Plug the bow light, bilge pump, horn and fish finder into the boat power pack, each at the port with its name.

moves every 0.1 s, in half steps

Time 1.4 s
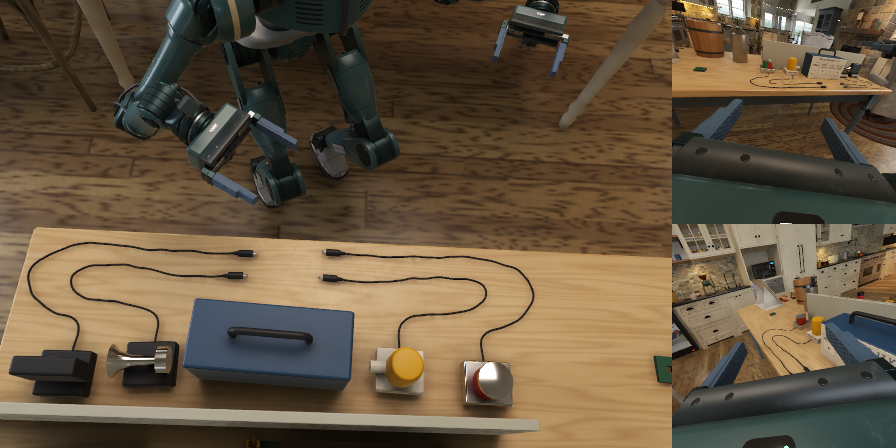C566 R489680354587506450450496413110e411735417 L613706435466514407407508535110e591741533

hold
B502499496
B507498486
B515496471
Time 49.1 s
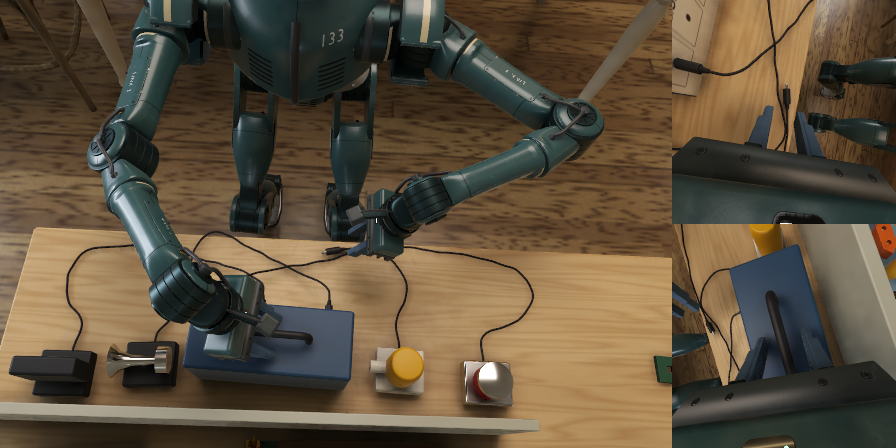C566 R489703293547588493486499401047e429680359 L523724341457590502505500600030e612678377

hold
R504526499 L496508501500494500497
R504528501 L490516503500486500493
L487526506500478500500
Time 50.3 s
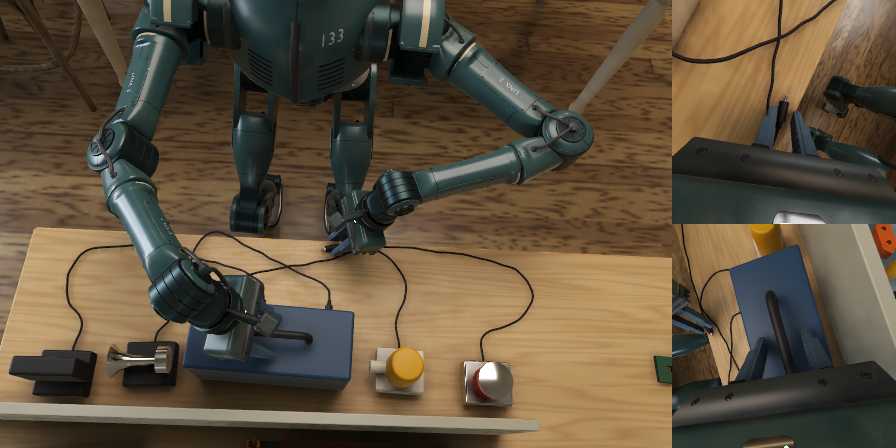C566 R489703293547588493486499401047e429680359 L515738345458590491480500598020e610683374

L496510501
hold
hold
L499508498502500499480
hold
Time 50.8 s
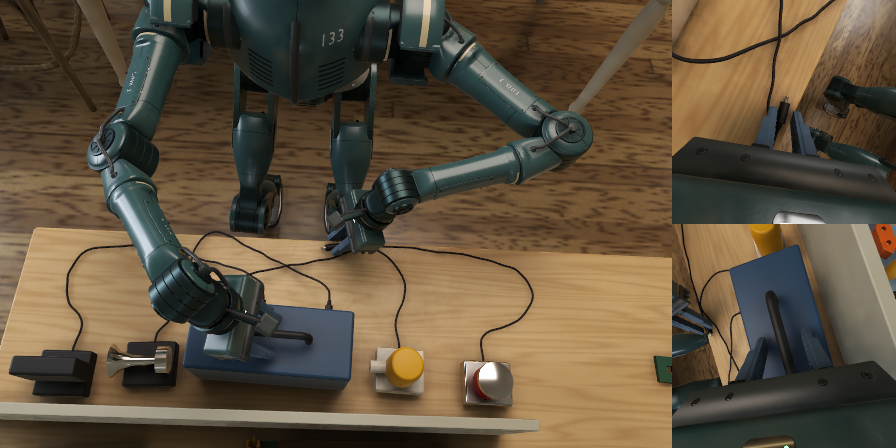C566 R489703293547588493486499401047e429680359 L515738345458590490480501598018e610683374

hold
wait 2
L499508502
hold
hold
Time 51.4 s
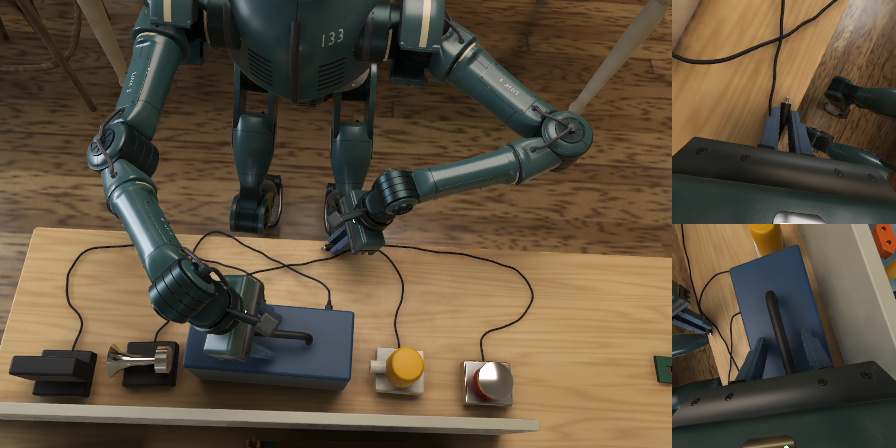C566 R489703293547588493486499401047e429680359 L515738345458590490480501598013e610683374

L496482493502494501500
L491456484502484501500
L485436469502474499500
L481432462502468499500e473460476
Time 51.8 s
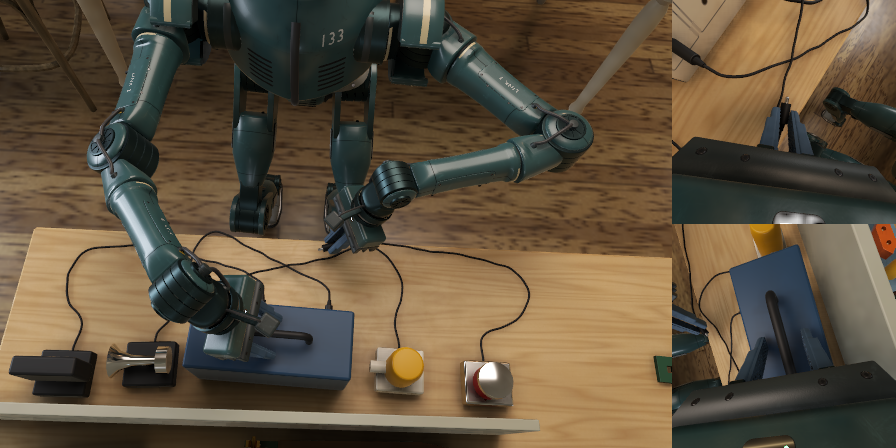C566 R489703293547588493486499401047e429680359 L513727341460590485465500594013e608679372

L478448458500466500500
L476468459500464500500
L473484460500464500500
L473492460500464500500
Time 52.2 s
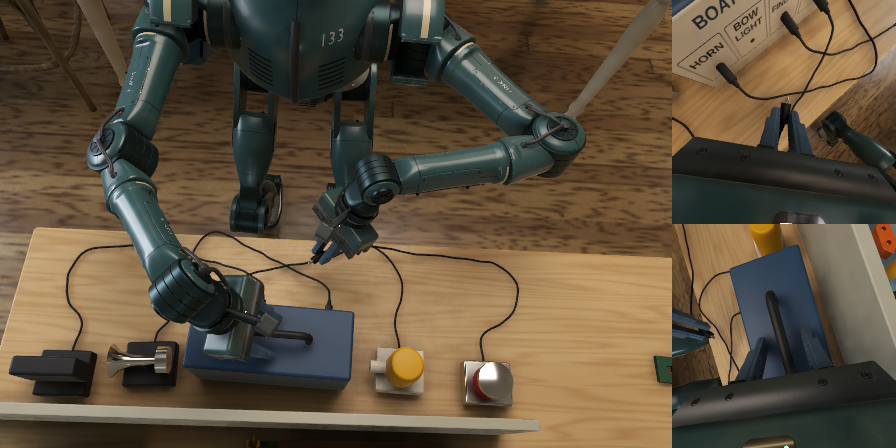C566 R489703293547588493486499401047e429680359 L507720332465590475441500581013e600674365

L476500463500462500500
L479502466500462500500
L480502472500464500500
L482504478500464500500
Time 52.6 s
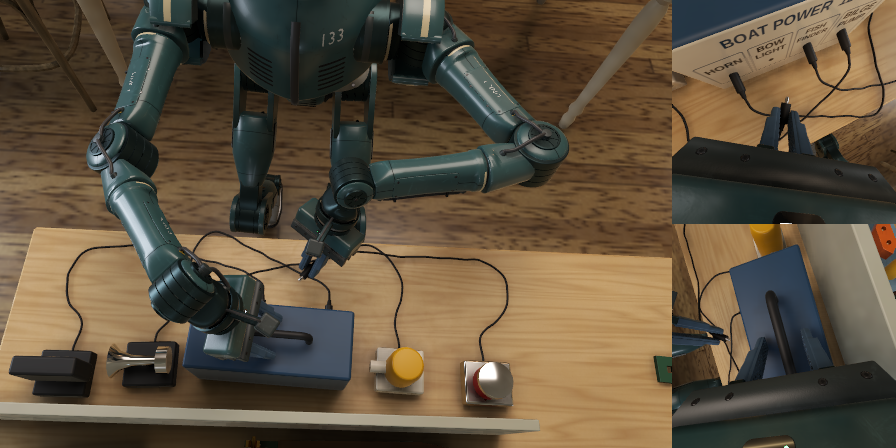C566 R489703293547588493486499401047e429680359 L502720326474590466421500561013e591672360

L485506483500464500500
L488510487500464500500
L490512486500462500500
L491512488500464500500
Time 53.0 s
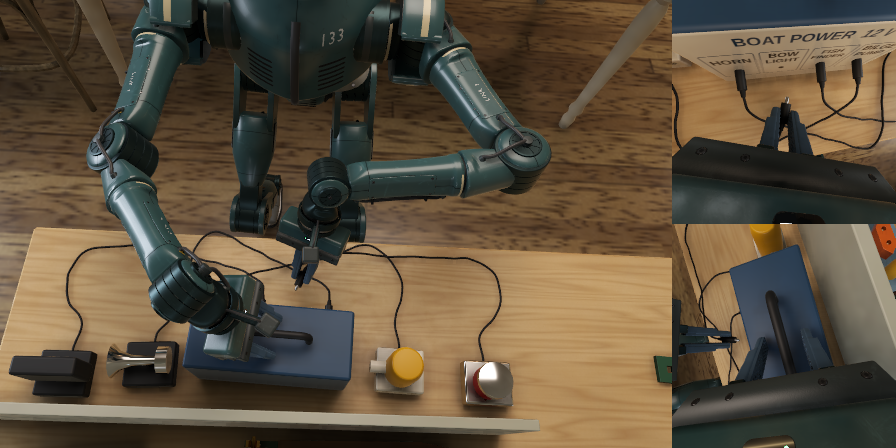C566 R489703293547588493486499401047e429680359 L499722323485590459407500536013e583671356

L492514486500464500500
L493516483500464500500e466494488
L496516478500468500500
L497514474500474500500
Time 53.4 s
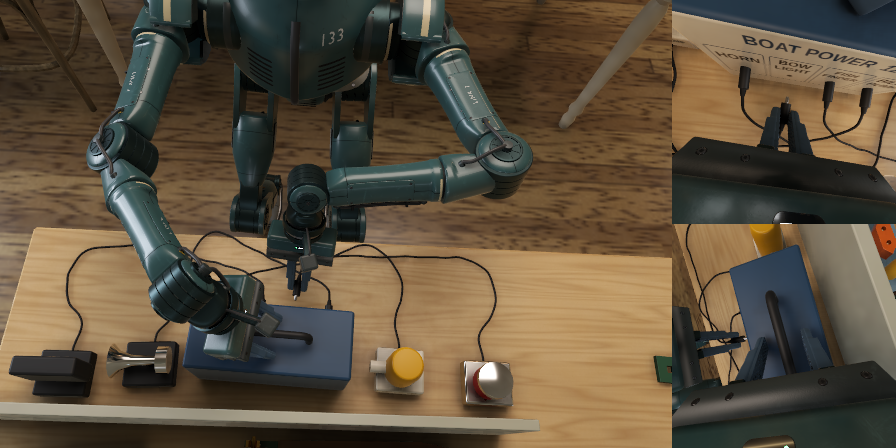C566 R489703293547588493486499401047e429680359 L498725319495590456401500511013e576671354

L499512480502486499500
L501506487500496500500
L502502493
L501502496
hold
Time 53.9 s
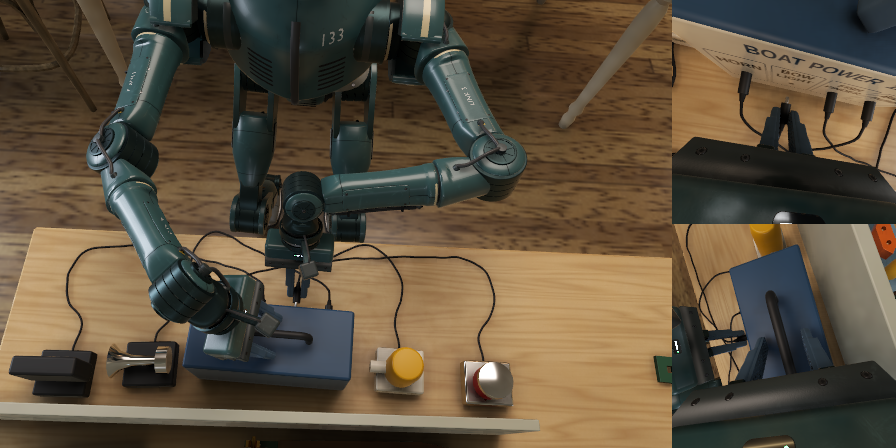C566 R489703293547588493486499401047e429680359 L498726317497590456400501507013e574671353

hold
hold
L499502488
L497502480
L497502480
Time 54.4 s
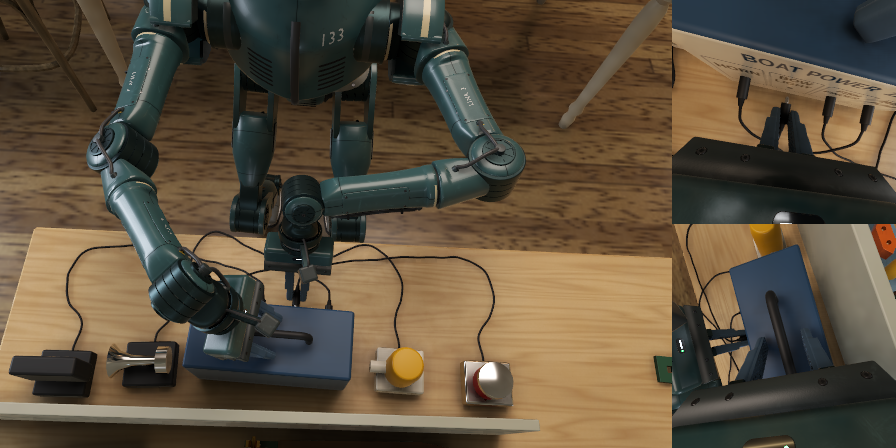C566 R489703293547588493486499401047e429680359 L498726315497590456400501507013e573671353

L499502482
L500502484
L500502484
L499502482
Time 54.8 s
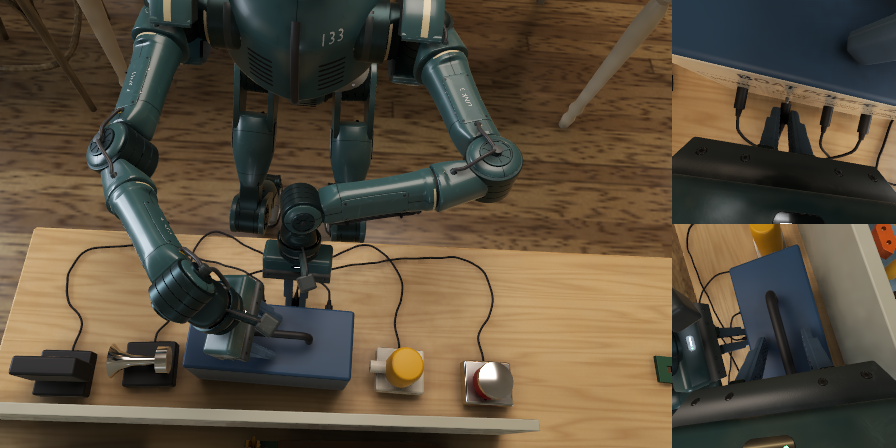C566 R489703293547588493486499401047e429680359 L497726312497590456400501508013e572672352

L499502480
L499500480
L500500477
L499500480
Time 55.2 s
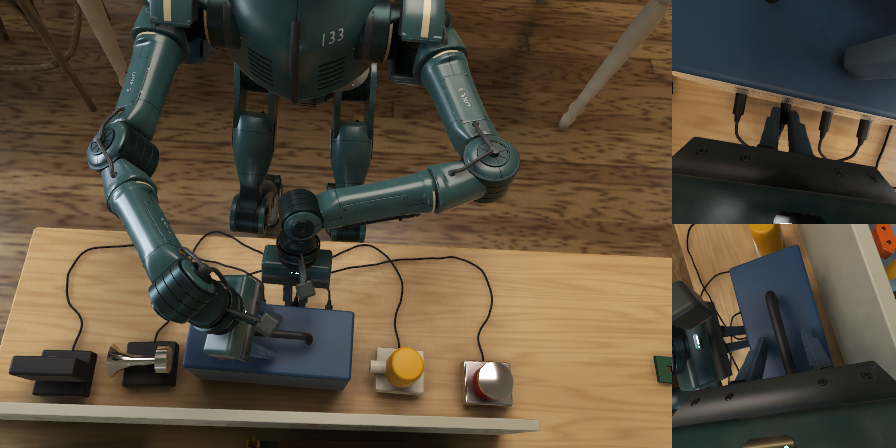C566 R489703293547588493486499401047e429680359 L497726310498591458400501508013e571672352

L499500482
hold
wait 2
L501500487498500501500
L501502496500500500500
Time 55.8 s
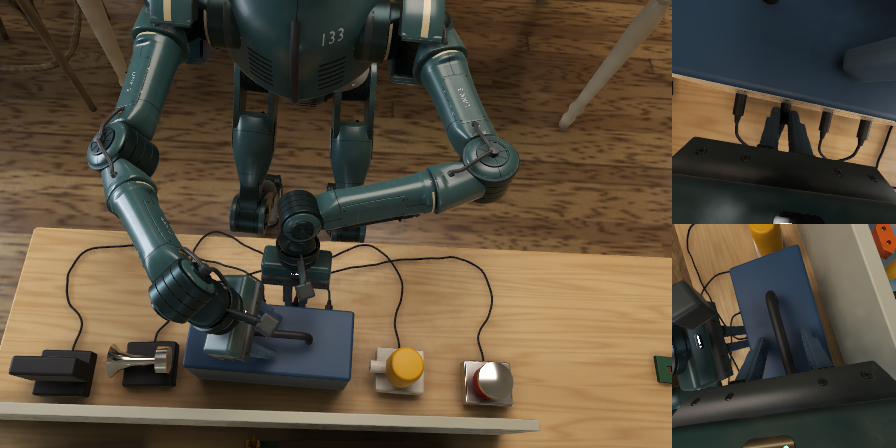C566 R489703293547588493486499401047e429680359 L497726310498591459400501508013e571672352

L501502498
L502502499
hold
hold
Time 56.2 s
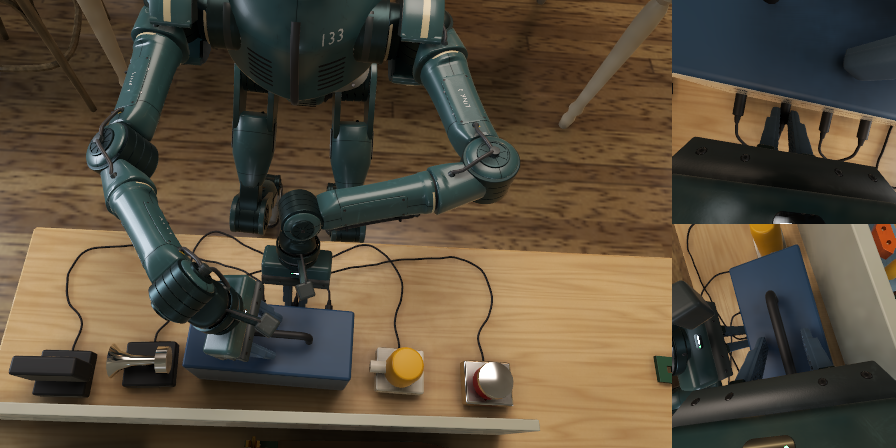C566 R489703293547588493486499401047e429680359 L497726310498591458400501508013e571672352

L502500499502500499514
hold
L499502498
hold
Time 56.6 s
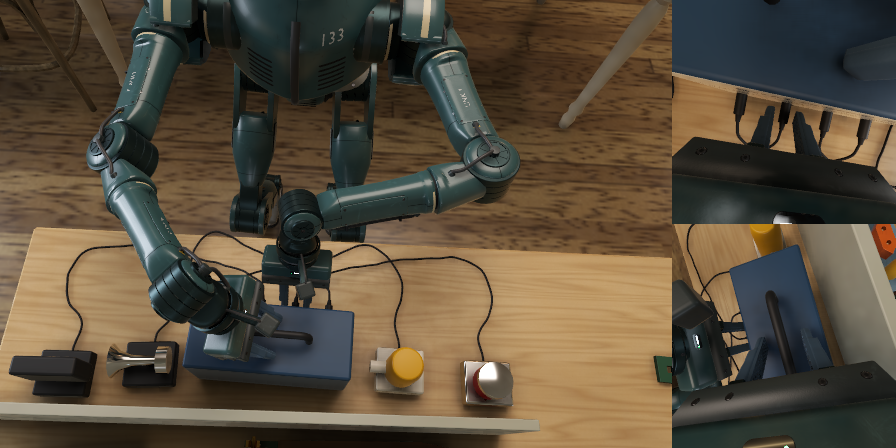C566 R489703293547588493486499401047e429680359 L497725310498591459400501508027e571672352

R501518502 L501494504500500500505
R490500501 L502476514
R474470503 L503456528500500500509
R457434503 L508442544502502499500
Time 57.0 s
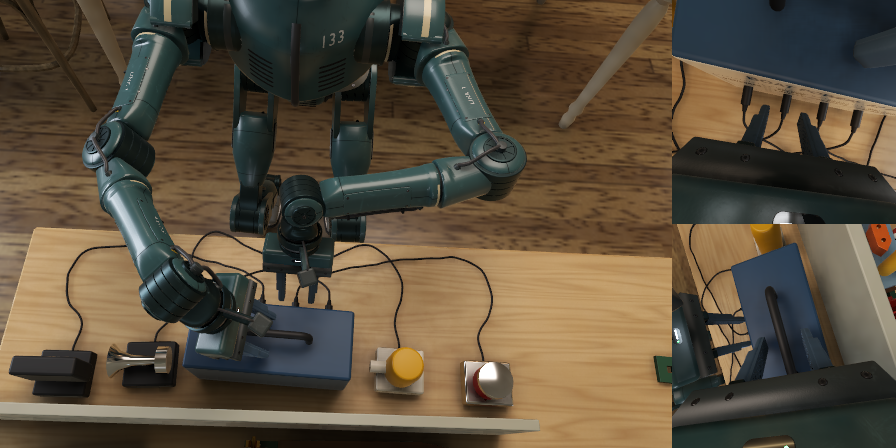C566 R486698294546588494486500401047e428678359 L498719315498591459400501508041e572669353

R448420508500502500500 L515440554504506499509
R442430516501508502500 L522446560506510498500
R435452528501514504505 L525452564508512500508
R427476544502520506500 L528456565508514500500
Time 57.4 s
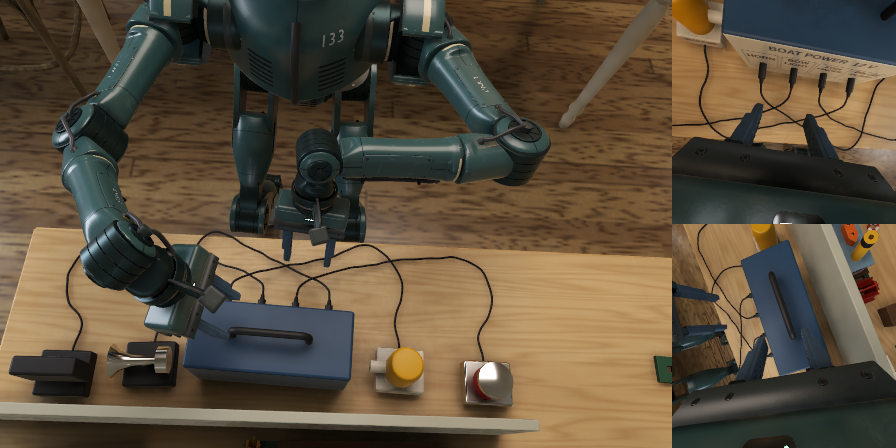C566 R472685299544589490478500402047e419672361 L503706328495593463401501516057e579663356

R421494554503526505508e411528530 L526464557508514500503
R420498557503528505500e416530535 L520474542506510500500
R421498554504528507511e417508545 L511486524
R423500554504526507500e422492548 L505496509502502499500
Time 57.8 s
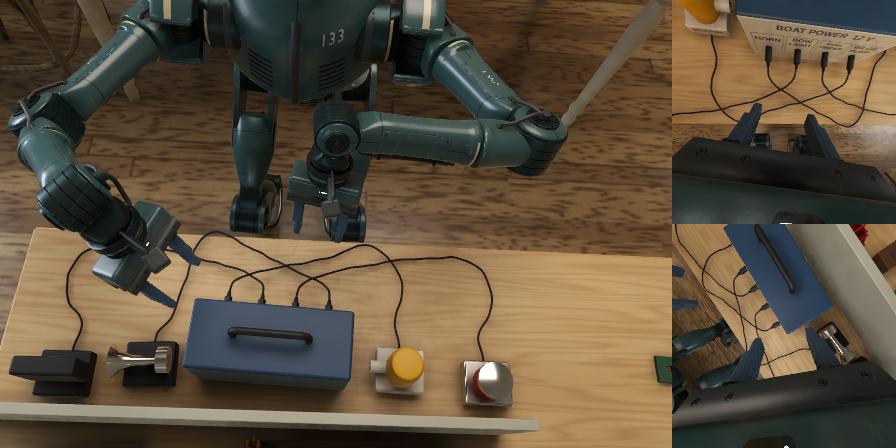C566 R457684309538591484460500408058e399676369 L506701336492594466402500522060e585661359

R432500547503522505500
R452500536503516505500
R470500520503510503500
R488500507501504502500
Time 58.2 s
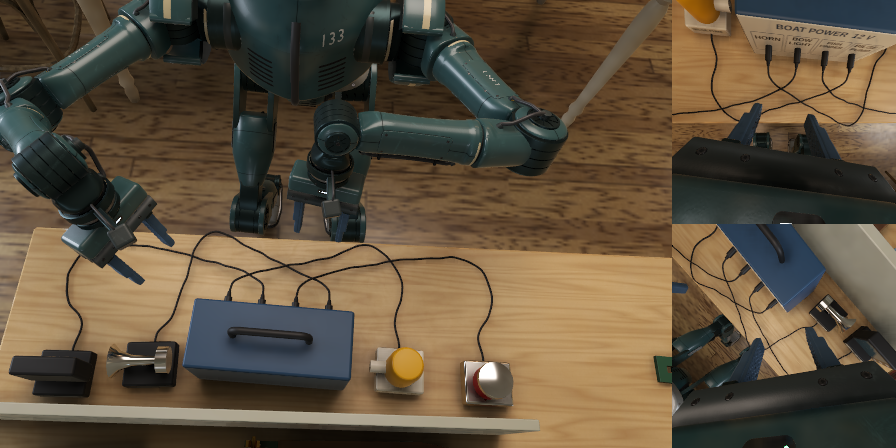C566 R445684317532593481448500415058e389675377 L506701336492594467403500522060e585660359

hold
hold
R502500499
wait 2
R502498499 L499498502
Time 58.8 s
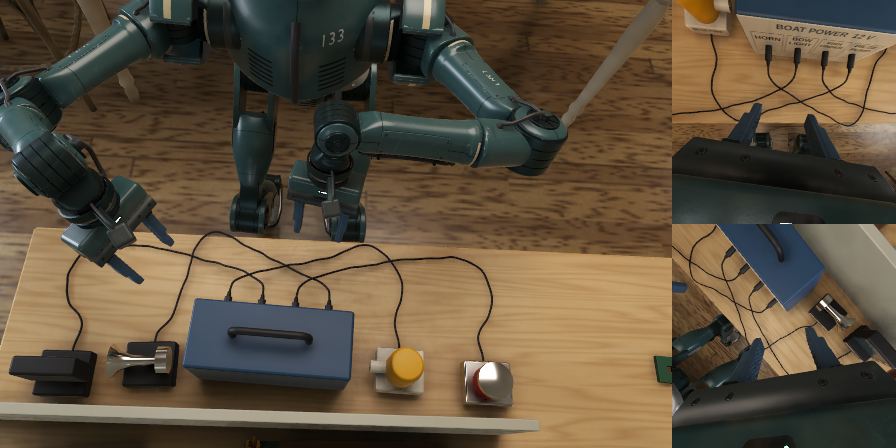C566 R445684318532593481448500415058e389675377 L506701336492594467403500522060e585660359

hold
hold
hold
hold
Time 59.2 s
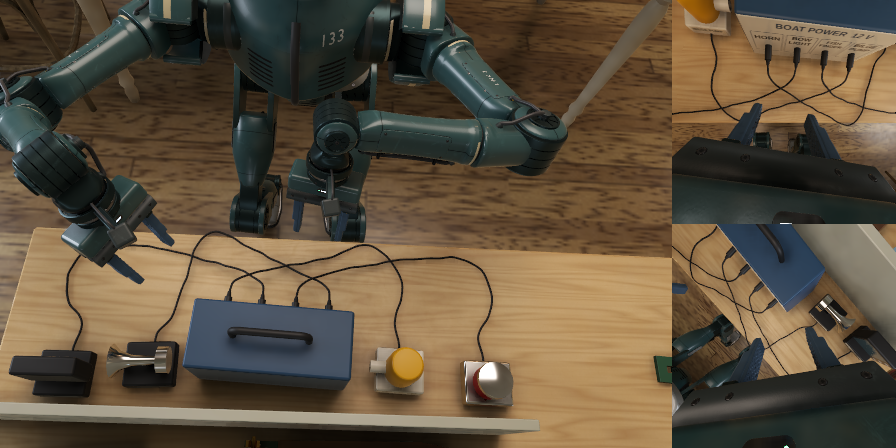C566 R445683317532593481448500415058e389675377 L506701337492594467403500522060e585660359

hold
hold
hold
hold
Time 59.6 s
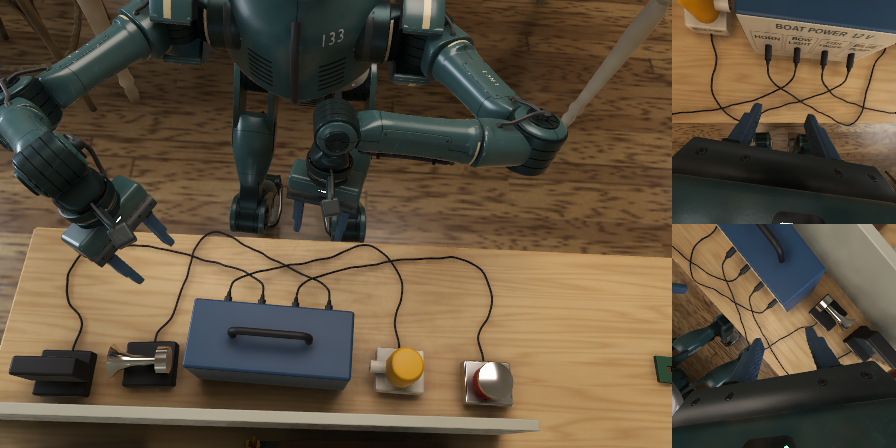C566 R445683317532593481448500415058e389675377 L506701337492594467403500522060e585660359

done
